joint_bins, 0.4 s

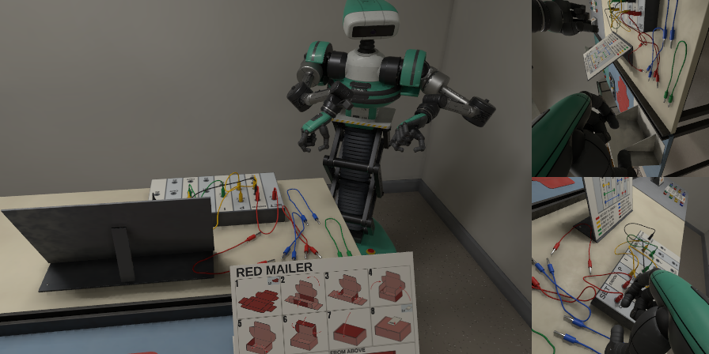R joints 80 -2 -49 59 12 -107 91, 654 -35 245, 14 11 -98, 58 -82 -1, 14, tips 17 26 107, 17 67 108, 6 44 74, -10 40 66, -22 39 60. L joints 46 64 -29 114 60 -50 -48, 592 268 272, 76 28 -59, -35 94 -1, 18, tips 17 -24 106, 17 -70 107, 7 -44 74, -10 -41 66, -21 -39 59. Torso joints 264. Base. Camera 2037 334 924, -82 -32 -48, -37 93 0

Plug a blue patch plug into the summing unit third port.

127 129 128 130 128 127 128 38 128 128 128 128 128 128 128 128 128 128 128 128 128 128 128 128 128 128 129 127 127 129 48 128 128 128 128 128 128 128 128 128 128 128 128 128 128 128 128 136 149 123
